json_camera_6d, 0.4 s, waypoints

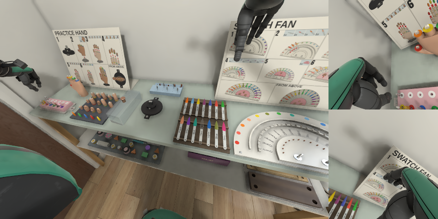R 214 -177 350, 10 70 71, 40 -68 61, 96, tips 15 -12 123, 21 106 124, 4 106 125, -13 107 122, -28 104 102. L -631 -112 602, -10 65 75, 17 75 -64, 5, tips 15 -33 124, 16 -61 125, 7 -44 74, -9 -40 66, -21 -39 59. Camera 403, -10 -69 -71
{"right": {"position": [0.214, -0.177, 0.350], "rotation": [-0.910, -0.228, 0.346, 0.404, -0.681, 0.611], "gripper": 0.096, "thumb": [0.015, -0.012, 0.123], "index": [0.021, 0.106, 0.124], "middle": [0.004, 0.106, 0.125], "ring": [-0.013, 0.107, 0.122], "little": [-0.028, 0.104, 0.102]}, "left": {"position": [-0.631, -0.112, 0.602], "rotation": [0.981, -0.066, 0.182, 0.169, 0.754, -0.635], "gripper": 0.005, "thumb": [0.015, -0.033, 0.124], "index": [0.016, -0.061, 0.125], "middle": [0.007, -0.044, 0.074], "ring": [-0.009, -0.040, 0.066], "little": [-0.021, -0.039, 0.059]}}

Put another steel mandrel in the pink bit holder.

{"right": {"position": [0.214, -0.177, 0.349], "rotation": [-0.909, -0.230, 0.347, 0.405, -0.681, 0.610], "gripper": 0.096, "thumb": [0.015, -0.012, 0.123], "index": [0.021, 0.106, 0.124], "middle": [0.004, 0.106, 0.125], "ring": [-0.013, 0.107, 0.122], "little": [-0.028, 0.104, 0.102]}, "left": {"position": [-0.542, -0.124, 0.555], "rotation": [0.997, 0.061, 0.052, -0.015, 0.775, -0.632], "gripper": 0.005, "thumb": [0.015, -0.033, 0.124], "index": [0.016, -0.061, 0.125], "middle": [0.006, -0.044, 0.074], "ring": [-0.010, -0.040, 0.066], "little": [-0.021, -0.039, 0.059]}}
